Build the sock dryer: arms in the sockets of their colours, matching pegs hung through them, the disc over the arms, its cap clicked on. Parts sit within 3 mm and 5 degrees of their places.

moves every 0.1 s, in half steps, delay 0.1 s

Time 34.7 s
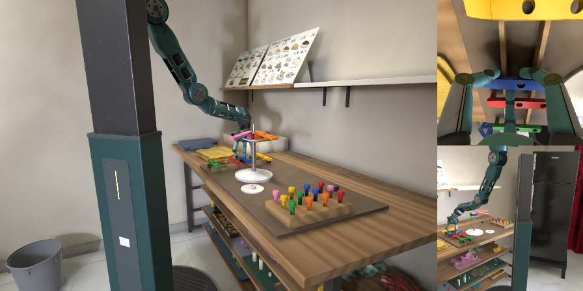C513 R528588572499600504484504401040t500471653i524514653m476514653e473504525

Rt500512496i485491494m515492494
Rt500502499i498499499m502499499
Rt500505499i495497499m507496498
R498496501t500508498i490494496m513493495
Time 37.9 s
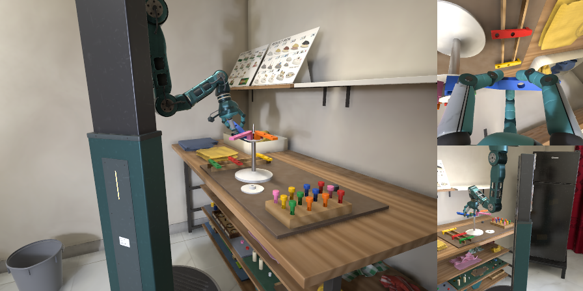C513 R516542543529585545491456589030t500477651i518511651m478513652e443513509

R495456457466436496500t500500501i499499500
R497462449462436500500t500499500i499500500m504498498
R502474444458438502500i501500500m503498499
R502484444457440505500t500499500
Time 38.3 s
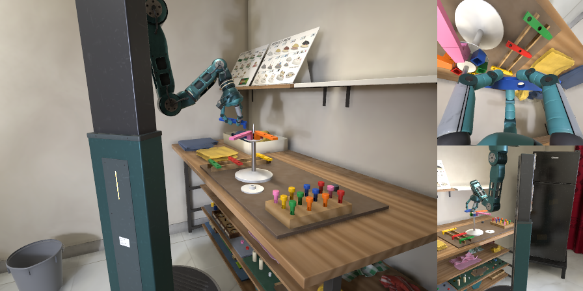C513 R515534532512595529448481583031t500476652i519511651m477513652e448512511

R502496453458446507500i501501500m502499499
R501508465463452507500t500501499i498499499m505497498
R499516482475468504500t500502499i497498499m506497498
R499520494488486502500t500503499i496498499m507496498
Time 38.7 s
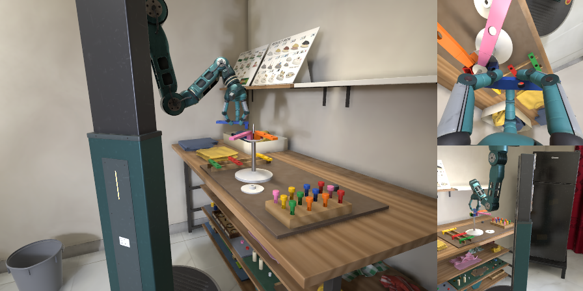C513 R516535523501600505423497564031t500476651i519511651m477513652e449512511

R499514498t500504499i494497498m509495497
Rm509495496
Rt500503499i496497498m508495497
Rt500501500i498499499m506496498
Rt500499500i500500499m504498498
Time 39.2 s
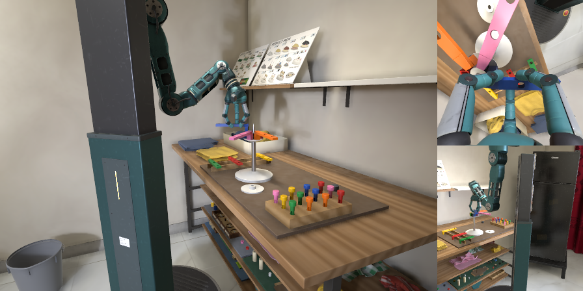C513 R515537523501600503422498562030t500477651i518511651m478513652e448512511

R499500503500498500500i501500500
R499502503t500499500m503498499
R499508503t500501500i498499500m505497498
R500514500t500504499i494496498m509495497
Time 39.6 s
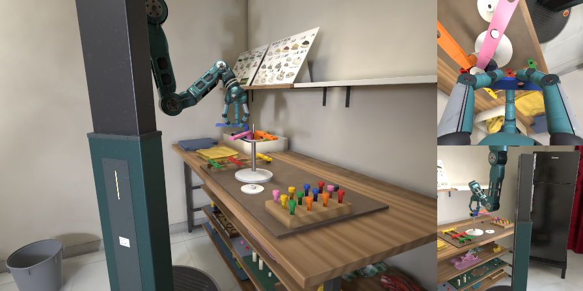C513 R515537523501600503421499562032t500476651i519511651m477513652e448512511

R500516500t500505498i493496497m510494496
R500514500t500504499i495497498m509495497
R500508500t500501500i497498499m507496498
Ri499499499m506497498
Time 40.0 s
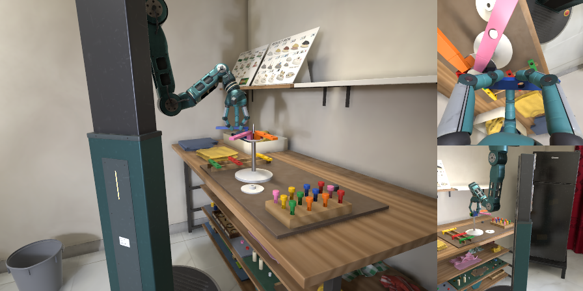C513 R515540523501600503421498562029t500478651i518510651m478513652e447513510

Rt500499500i499500500m505497498
Rt500499500i501500500m504498498
R500502500t500498500i501501500m503499499
R500512500m502499499
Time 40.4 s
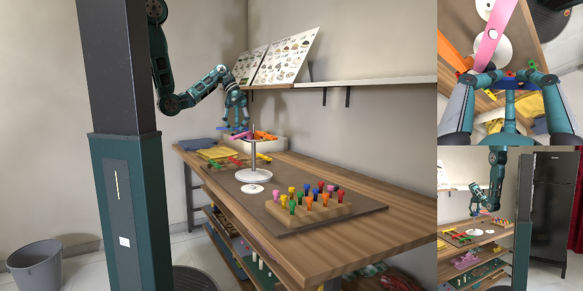C513 R515541523501600503421498562031t500477651i519511651m477513653e447513510

R498520501
R498516501t500498501i502501501m501500500
R500506500t500494501i506504501m497502500
Rt500492501i509505501m494503500
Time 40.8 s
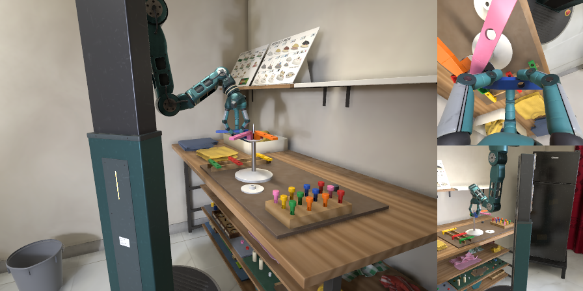C513 R515544523501600503421498562034t500474652i521512652m477513653e445513510

hold
R500500500
hold
hold
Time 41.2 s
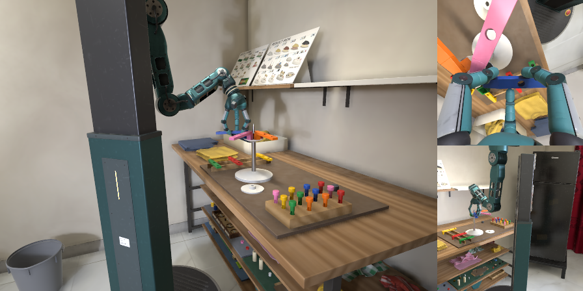C513 R515544523501600503421498562050t500467653i529517652m471517653e445513510

hold
R500480500
R497460504498496501500
R495452525496482500500
R493460549495468498500
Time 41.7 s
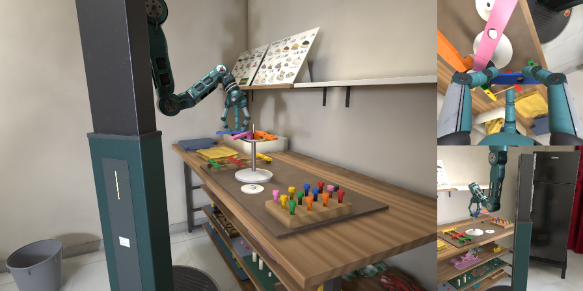C513 R515540524501600503421499561050t500467653i529517652m471517653e447513510

R488492570495460498500
R486528583497458499500
R488552582499460498500
R489564576500460500500
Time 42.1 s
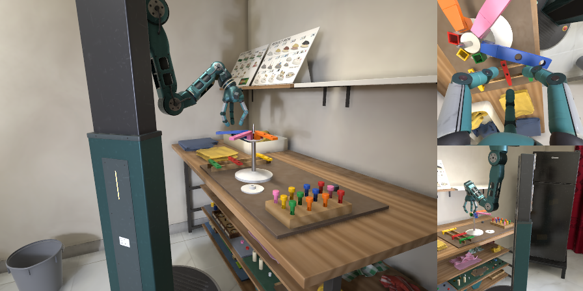C513 R513539540502600499406502533050t500467653i529517652m471517653e447512513

R492574568501460502500
R495578562503460501500
R498580558503460501500
R498584556503458501500
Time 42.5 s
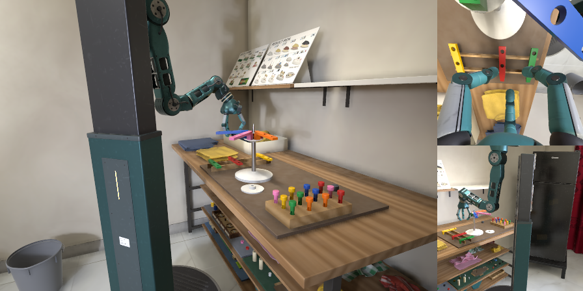C513 R511555555501600499400501503050t500467653i529517652m471517653e445513513

R500584550503458501500
R502582542503460501500
R502568529503466501500
R500550513503476501500
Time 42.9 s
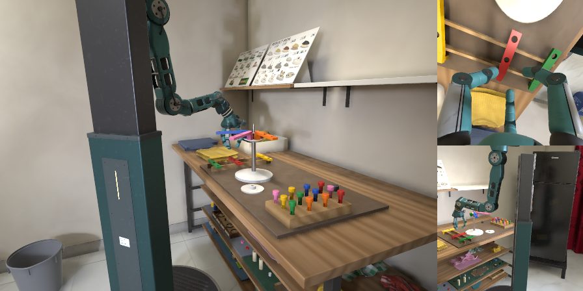C513 R511573565500600499404500472050t500467653i529517652m471517653e447512515

R502526504502488499500
R501508502502496499500
hold
hold
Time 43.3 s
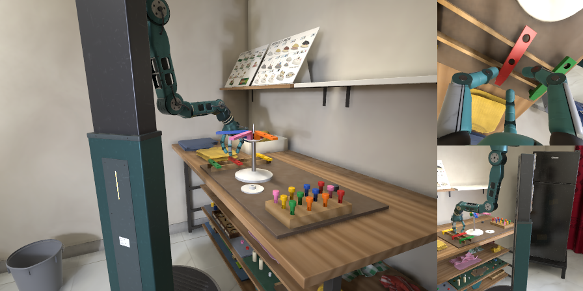C513 R511578566500600500407500464050t500467653i529517652m471517653e447512515

R502522499505500502500
R504542498508500502500
R504546498505500502500
R502538499503500501500t500503500i498499500m503499500
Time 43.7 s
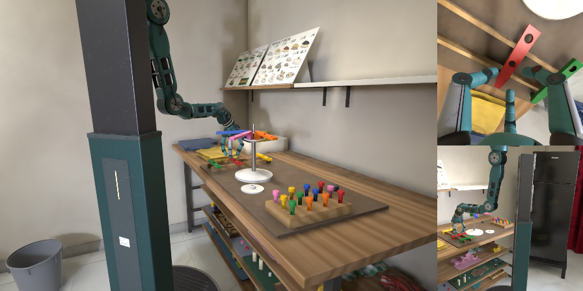C513 R511584566499600504407500464050t500467653i529517652m471517653e448512515

R500522500t500505500i496497500m504497500
R498508501t500505500
R498502501t500505500i496497500m505497500
Rt500501500i499499500m502499500
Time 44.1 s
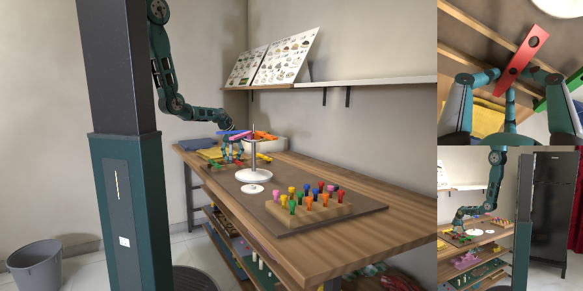C513 R512588566498600504407500464041t500472653i525515652m475514653e448512516

Rt500508497i491495496m509495496
Rt500512496i485491494m514492494
R500496500t500506498i493496497m507496497
R500476500t500507498i496498499m506496498
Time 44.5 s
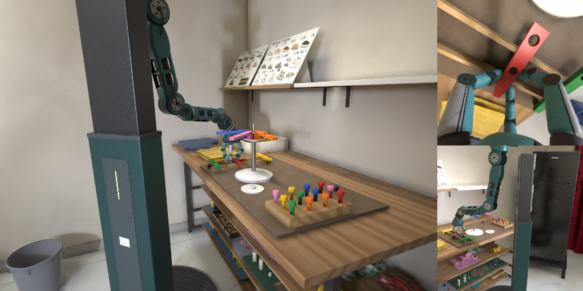C513 R511588566498600504407500464029t500475652i518510650m481511651e448512516

R499456498500502500500t500508497i499499500
R499446498505514502500m504497499
R496446500512528505500t500507497i499499500m502497499
R492462502518548508500t500506498i500499500m501498499
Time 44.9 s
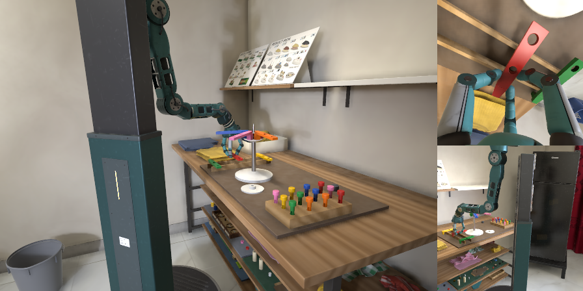C513 R511578566498600508404500471029t500474652i519511651m481511651e446512514

R487480505522564511500i501499500m501498499
R482488505525570512500i501499500m500497499
R480492504527570512500i501498500m501497500
R477492503529570512500t500507497i500498499m501496499
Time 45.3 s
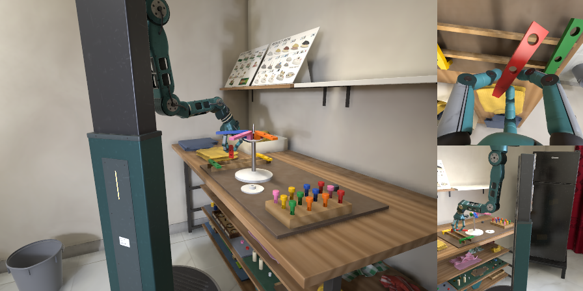C513 R508574567498597526402493517030t500474652i519511651m481511651e442513511

R476490502527570512500t500508497i500498499m501496499
R477488499527568512500t500506498i501498500m501496499
R479486495527570512500t500507497i500497500m502495499
R482482492528570514500t500509497i499497500m502495499
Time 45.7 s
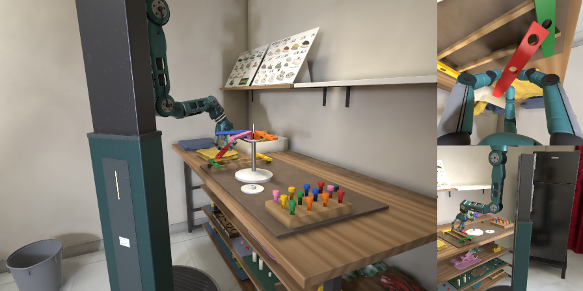C513 R503571568509589545425477561030t500474652i519511651m481511651e437513506

R482476487529570516500i499496499m502494498
R487472484527568517500t500507497i500497499m502495498
R492470481527568517500i501498500m501495499
R496466480528568519500t500506498i502498501m500496500
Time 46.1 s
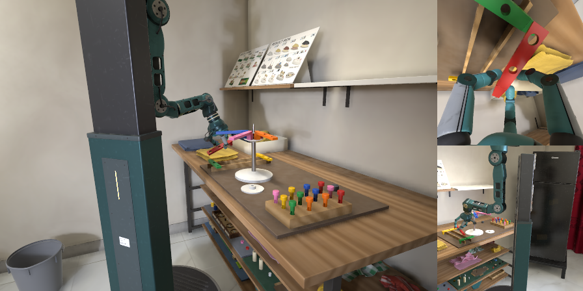C513 R500565565525580554468454583030t500474652i519511651m481511651e433513502

R500464479528566519500t500508497i501497500m501495499
R506464478530566518500t500509496i500496499m502494498
R512462480531566520500t500507497i500496499m501495498
R518462479532566521500t500507498i501497500m500495499
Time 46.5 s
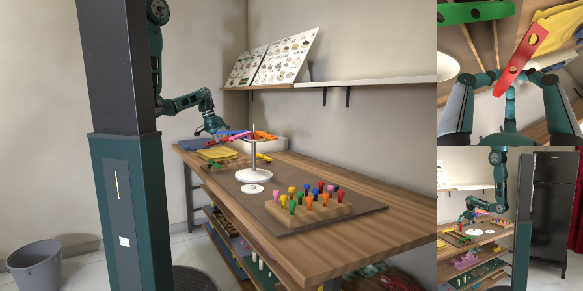C513 R501557560543573554518435574030t500475652i519511651m481511651e430513500

R523462479532566521500t500509497i500496500m502494499
R527462478530566522500t500512496i498494499m504493498
R531462478530566522500t500510496i498494498m503493497
R539462479530566522500t500508497i501496499m501494498
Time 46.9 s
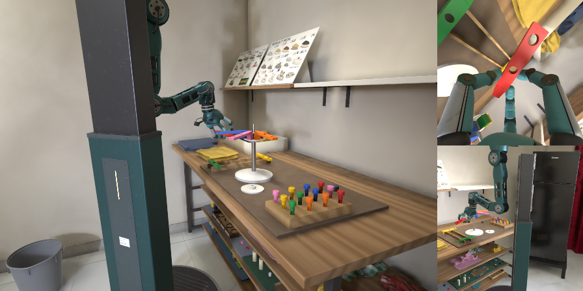C513 R506549555556569545558428537029t500475652i519511651m481511651e431513502

R543462479529566520500t500506498i502497500m500496500
R547464477529566520500i503498500m499497500
R549464478530566522500i501497500m500496500
R556464477530566522500i502497500m500496499
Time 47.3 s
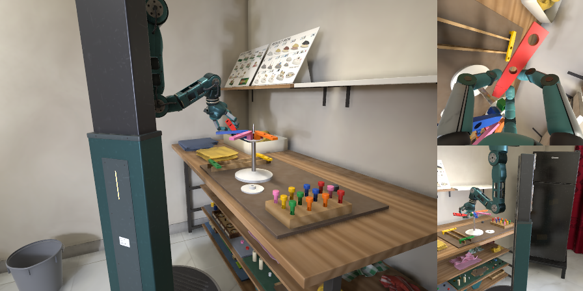C513 R515542551564570532575435493030t500475652i519511651m480511651e435513506

R558466473529566523500i502497500m500496499
R562466471527566524500t500506498i502497500m500497499
R564468467526566527500i502497500m500497500
R566472462523564531500i501497500m500496500
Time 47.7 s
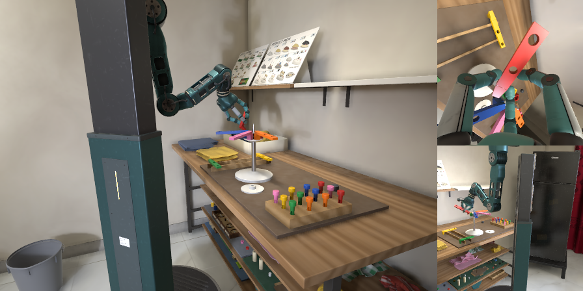C513 R529533544562578514566458438031t500475652i520511651m480511651e452512510

R569476456521564534500t500507497i501497500m501496499
R568482449520564537500i501497500m501496499
R565490444518562541500t500506498i502497500m500496499
R558500439517560543500i502497500m500497499
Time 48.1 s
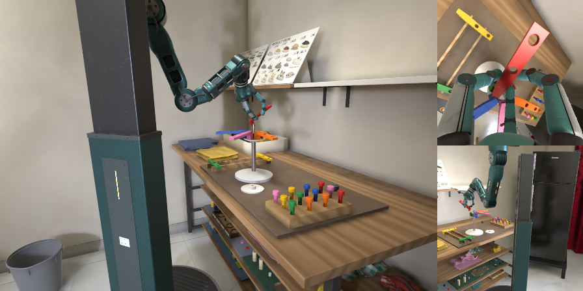C513 R544529533542591502535485408031t500475652i520511651m481511651e472506509

R545512437515556544500i501497500m500496499
R530522443514552542500i501497500m500496500
R518528454512546539500t500508497i501496499m501496499
R505528472507530526500t500507497i501496499m501496499
